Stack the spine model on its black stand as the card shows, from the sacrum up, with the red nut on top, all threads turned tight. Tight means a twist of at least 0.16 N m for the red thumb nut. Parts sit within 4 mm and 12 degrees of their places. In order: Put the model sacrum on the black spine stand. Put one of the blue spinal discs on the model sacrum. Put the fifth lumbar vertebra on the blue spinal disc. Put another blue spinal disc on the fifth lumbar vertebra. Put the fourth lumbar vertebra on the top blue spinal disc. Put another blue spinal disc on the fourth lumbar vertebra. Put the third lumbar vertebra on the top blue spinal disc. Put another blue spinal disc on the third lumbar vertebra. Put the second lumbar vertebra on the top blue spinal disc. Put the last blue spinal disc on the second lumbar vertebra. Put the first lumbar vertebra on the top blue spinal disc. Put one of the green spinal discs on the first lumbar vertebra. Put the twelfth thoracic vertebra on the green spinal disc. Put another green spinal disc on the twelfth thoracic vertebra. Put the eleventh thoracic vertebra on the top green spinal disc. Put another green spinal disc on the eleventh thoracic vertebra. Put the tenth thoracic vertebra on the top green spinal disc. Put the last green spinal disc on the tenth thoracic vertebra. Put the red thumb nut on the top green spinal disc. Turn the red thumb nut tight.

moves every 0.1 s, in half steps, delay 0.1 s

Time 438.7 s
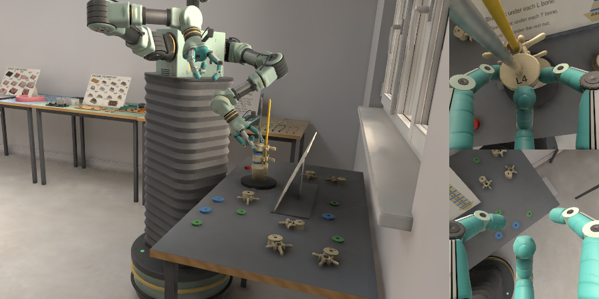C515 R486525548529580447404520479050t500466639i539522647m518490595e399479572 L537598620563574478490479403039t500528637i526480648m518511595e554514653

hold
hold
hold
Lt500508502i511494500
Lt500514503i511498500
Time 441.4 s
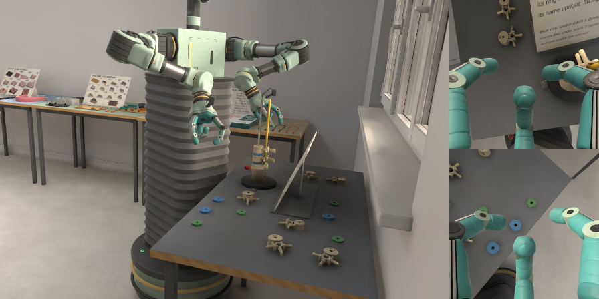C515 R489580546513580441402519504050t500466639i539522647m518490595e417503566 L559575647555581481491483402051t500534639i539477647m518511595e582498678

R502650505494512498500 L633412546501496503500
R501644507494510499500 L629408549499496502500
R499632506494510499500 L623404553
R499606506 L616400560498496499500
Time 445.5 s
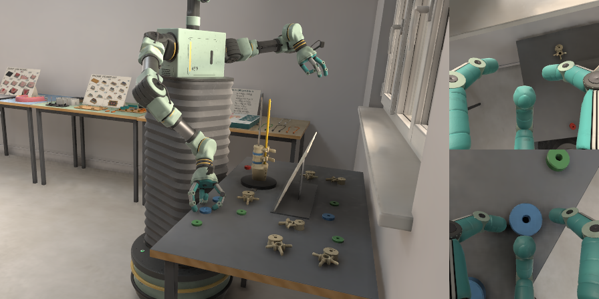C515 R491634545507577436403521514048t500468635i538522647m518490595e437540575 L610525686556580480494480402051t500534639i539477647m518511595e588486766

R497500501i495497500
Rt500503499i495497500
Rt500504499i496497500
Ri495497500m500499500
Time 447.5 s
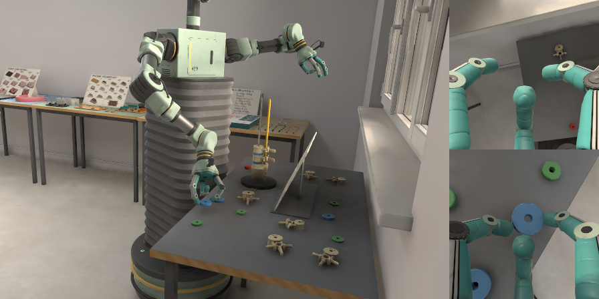C515 R491626546507577436403521514037t500477633i530519648m518489595e434535572 L610525686556580480494480402051t500534639i539477647m518511595e588486766

R542400570500490500500e523452486
R550390587500488500500
R552386596500488500500
R549382599500488500500
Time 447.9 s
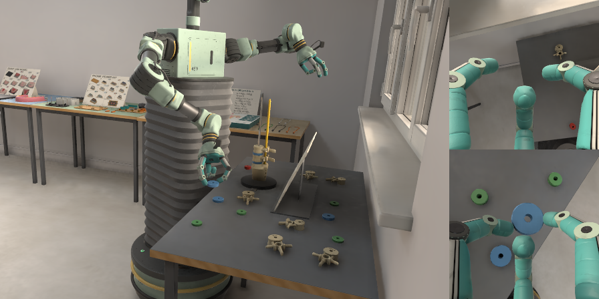C515 R497610555511577437403521509037t500477633i530519648m518489595e436527570 L610525686556580480494480402051t500534639i539477647m518511595e588486766

R545380598497486501500
R543376597497486501500
R539372593499486502500
R535370591500486500500
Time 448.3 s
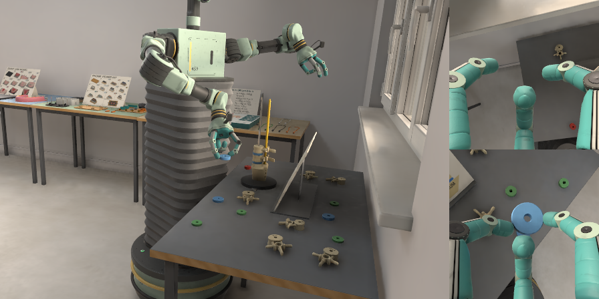C515 R506591572516576437402521501037t500477633i530519648m518489595e445518569 L610525686556580480494480402051t500534639i539477647m518511595e588486766

R531368590500484500500
R529366589500482500500
R528364588500480500500
R528366588499478502500
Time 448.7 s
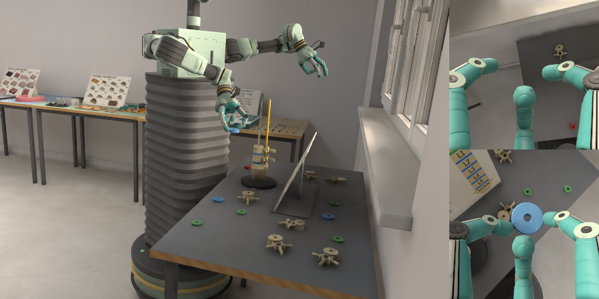C515 R512569587522576439403522492037t500477633i530519648m518489595e457502571 L610525686556580480494480402051t500534639i539477647m518511595e588486766

R531370591499476502500
R537378596502472501500
R545398604502468501500e555418554
R552420607502468501500e560446554
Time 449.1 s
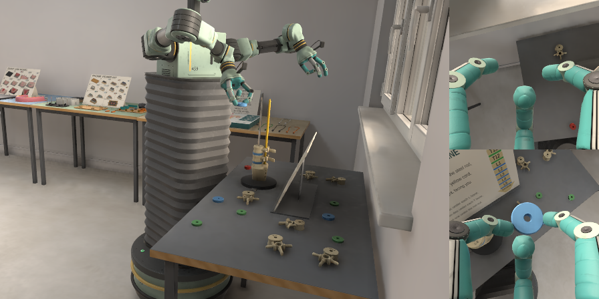C515 R518548602530576442405521479037t500477633i530519648m518489595e467480578 L610525686556580480494480402051t500534639i539477647m518511595e588486766

R549450593500474500500
R543472573500482500500
R530490548500488500500
R519496532
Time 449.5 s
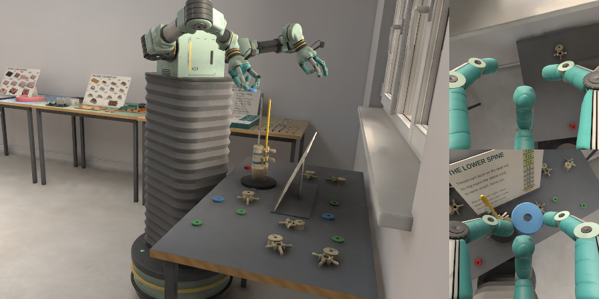C515 R527537618538576448409521464037t500477633i530519648m518489595e477472587 L610525686556580480494480402051t500534639i539477647m518511595e589486766

hold
hold
hold
R497498501
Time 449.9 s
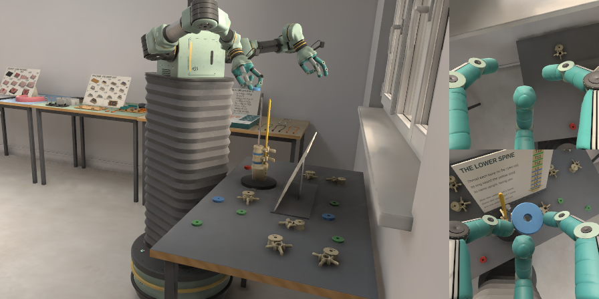C515 R530537622539576449410521461037t500477633i530519648m518489595e481471590 L610525686556580480494480402051t500534639i539477647m518511595e589486766

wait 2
R518496503
R536496507
R546498509
R538502508
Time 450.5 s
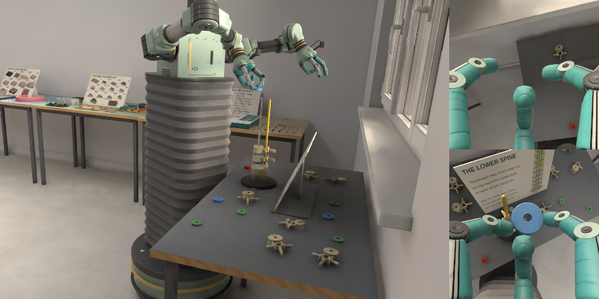C515 R532537622540576449410521461037t500477633i530519648m518489595e482472591 L610525686556580480494480402051t500534639i539477647m518511595e588486766

R522506505
R508508501501500498500
R498510499
R496512500
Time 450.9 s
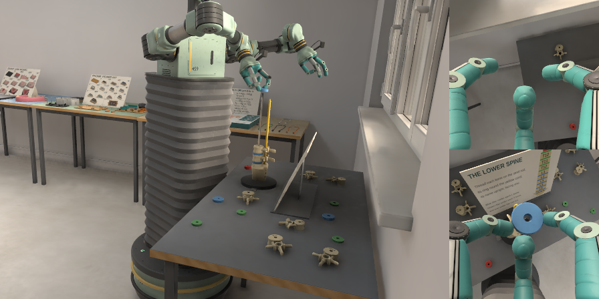C515 R538538623539577449410520461037t500477633i530519648m518489595e485475593 L610525686556580480494480402051t500534639i539477647m518511595e589486766

R496514500
R497516501
R497524501
R497536501e511544496
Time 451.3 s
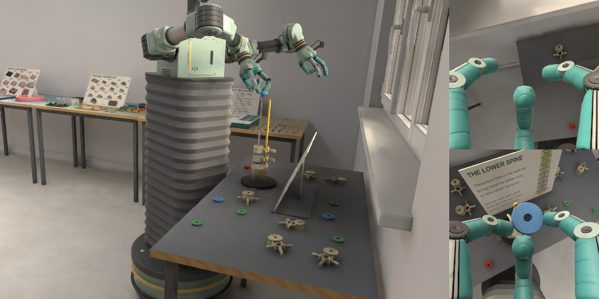C515 R538541623540576449410521461037t500477633i530519648m518489595e485477592 L610525686556580480494480402051t500534639i539477647m518511595e589486766

R497562501e514566493
R497588501e518588494
R496612500e517608496
R497628501e514622497
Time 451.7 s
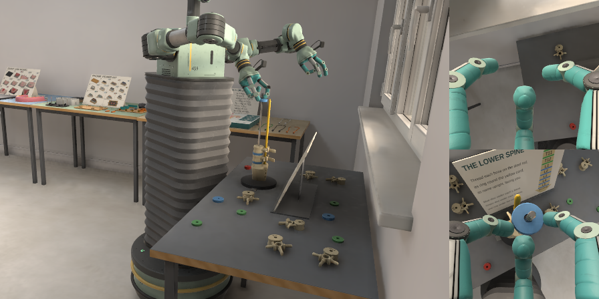C515 R538550623540577449410521461036t500477633i530519648m518489595e487485592 L610525686556580480494480402051t500534639i539477647m518511595e589486766

R497636501e506632501
R497636501e498634504
R495630502e489630504
R495618502
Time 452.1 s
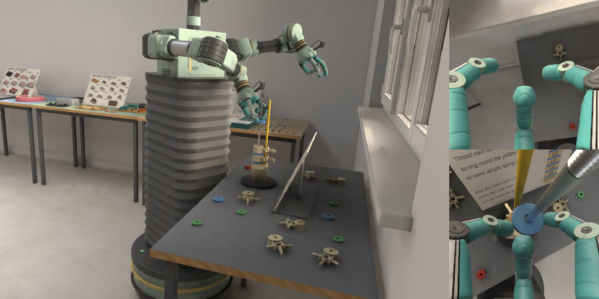C515 R538572623539577449410521462036t500478633i530519648m518489595e489505592 L610525686556580480494480402051t500534639i539477647m518511595e589486766

R495594502
R497568501
R497542501
R497526501
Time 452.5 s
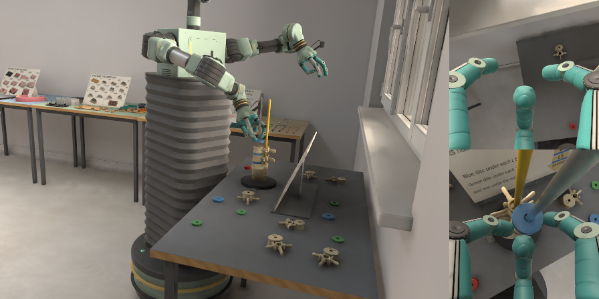C515 R538590623540576449410521462036t500478633i530519648m518489595e487522593 L610525686556580480494480402051t500534639i539477647m518511595e588486766

hold
hold
hold
hold
